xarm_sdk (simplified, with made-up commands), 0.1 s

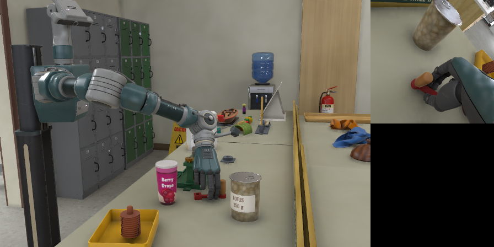R 627 -354 15, 0 0 -100, 14 -99 0, 12, tips 15 32 125, 24 58 125, 6 59 125, -10 40 66, -22 39 59. Camera 631 -1359 414, -8 98 -18, 100 8 -2
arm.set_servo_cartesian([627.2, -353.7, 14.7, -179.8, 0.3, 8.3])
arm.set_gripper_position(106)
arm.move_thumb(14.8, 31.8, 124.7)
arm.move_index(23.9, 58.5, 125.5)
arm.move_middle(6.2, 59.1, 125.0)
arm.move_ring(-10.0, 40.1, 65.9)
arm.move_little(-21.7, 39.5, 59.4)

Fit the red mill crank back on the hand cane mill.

arm.set_servo_cartesian([626.7, -354.1, 32.6, -180.2, 0.7, 7.6])
arm.set_gripper_position(0)
arm.move_thumb(17.8, 57.5, 114.2)
arm.move_index(21.9, 47.0, 121.0)
arm.move_middle(5.2, 47.1, 119.5)
arm.move_ring(-10.0, 40.6, 63.5)
arm.move_little(-20.7, 39.5, 57.4)
